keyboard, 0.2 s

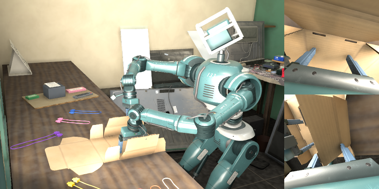R -33 620 1434, 10 97 -22, -40 24 88, 57. L -28 699 1297, -10 97 22, -92 0 -40, 100. Base. Camera 1516, 1 31 95, 100 -3 0

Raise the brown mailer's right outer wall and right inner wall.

R> d31 r5 w16 i1 j1 x2 L> x1
